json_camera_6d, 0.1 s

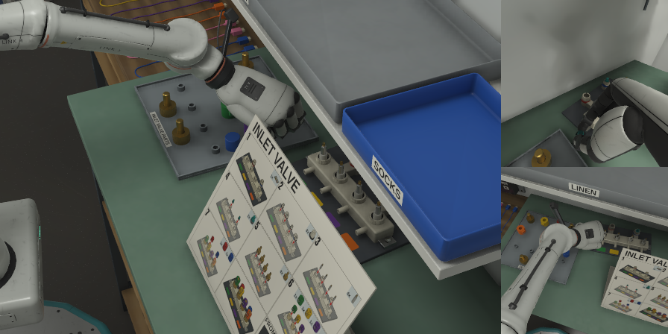R 78 -95 1642, 33 38 86, 80 37 -47, 0, tips 21 52 176, 23 79 178, 9 63 89, -14 60 80, -31 60 72. Base. Camera 1130, -3 -74 -68
{"arm": {"position": [0.078, -0.095, 1.642], "rotation": [0.503, -0.845, 0.182, 0.799, 0.375, -0.470], "gripper": 0.000, "thumb": [0.021, 0.052, 0.176], "index": [0.023, 0.079, 0.178], "middle": [0.009, 0.063, 0.089], "ring": [-0.014, 0.060, 0.080], "little": [-0.031, 0.060, 0.072]}, "base": [0.000, 0.000, 0.000]}

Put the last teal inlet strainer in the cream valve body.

{"arm": {"position": [0.133, -0.078, 1.627], "rotation": [0.449, -0.868, 0.214, 0.839, 0.327, -0.436], "gripper": 0.000, "thumb": [0.022, 0.064, 0.172], "index": [0.025, 0.068, 0.174], "middle": [0.009, 0.064, 0.089], "ring": [-0.015, 0.060, 0.080], "little": [-0.031, 0.060, 0.072]}, "base": [0.000, 0.000, 0.000]}
